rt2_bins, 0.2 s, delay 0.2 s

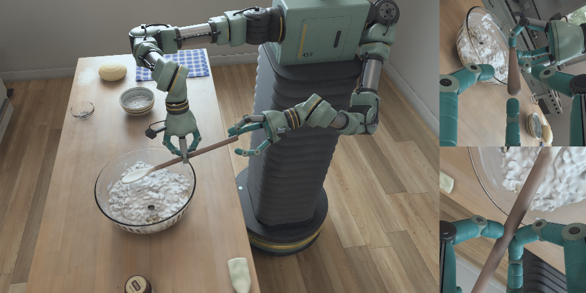R 441 -497 1133, 25 5 -97, -97 -1 -25, 10, tips 0 -20 132, 10 7 130, -4 7 132. L 429 -353 1173, 12 -97 -23, 3 -22 97, 51, tips 0 34 147, 29 -17 147, -29 -17 147. Camera 1132 -502 1891, -68 10 -72, 14 99 0

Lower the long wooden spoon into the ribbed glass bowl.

0 128 128 128 128 128 128 255 128 128 128 128 128 128 128 128 128 128 128 128 128 128 128 192 128 126 128 126 129 128 130 129 128
